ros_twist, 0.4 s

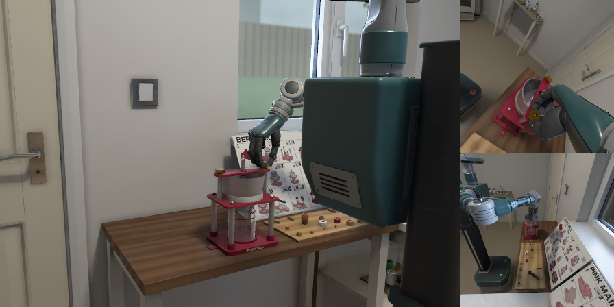R 494 -79 226, 0 -1 -100, -6 100 -1, 18, tips 14 31 124, 23 65 125, 6 64 125, -10 41 59, -21 40 54. Base. Camera -409 550 445, 86 -49 -18, -49 -87 2

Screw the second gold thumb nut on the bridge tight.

twist: {linear: {x: -0.004, y: 0.002, z: 0.001}, angular: {x: 0.01, y: 0.00, z: -1.60}}
gripper: {position: 0.003}
thumb: {thumb_x: 0.000, thumb_y: 0.000, thumb_z: 0.000}
index: {index_x: -0.001, index_y: -0.003, index_z: -0.001}
middle: {middle_x: 0.000, middle_y: -0.003, middle_z: -0.002}
ring: {ring_x: 0.000, ring_y: 0.002, ring_z: -0.006}
little: {little_x: -0.001, little_y: 0.001, little_z: -0.003}
cmd_vel: {linear: {x: 0.000, y: 0.000}, angular: {z: 0.000}}
